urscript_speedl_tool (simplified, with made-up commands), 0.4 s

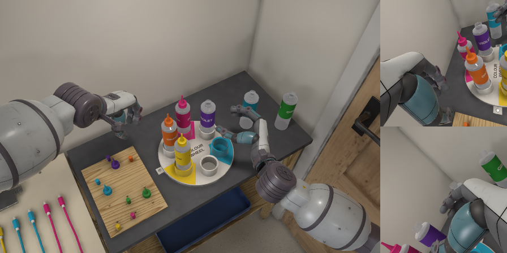R 109 807 607, -78 20 59, 60 0 80, 63, tips 21 17 153, 34 99 154, 9 100 154. L -196 773 563, 2 100 0, -37 0 -93, 35, tips 22 -30 153, 34 -86 155, 9 -86 154. Base. Camera 1757, -1 81 59, 100 1 0

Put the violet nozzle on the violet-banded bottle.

right: speedl(in_tool([0.000, 0.000, 0.000, 0.00, 0.00, 0.00]), a=5)
right: rq_move(121)
right: set_thumb([0.000, 0.000, 0.000])
right: set_index([0.000, 0.000, 0.000])
right: set_middle([0.000, 0.000, 0.000])
left: speedl(in_tool([-0.115, 0.120, 0.148, 0.00, 0.00, -0.05]), a=5)
left: rq_move(180)
left: set_thumb([0.000, 0.000, 0.000])
left: set_index([0.000, 0.000, 0.000])
left: set_middle([0.000, 0.000, 0.000])
set_base([0.000, 0.000, 0.000])
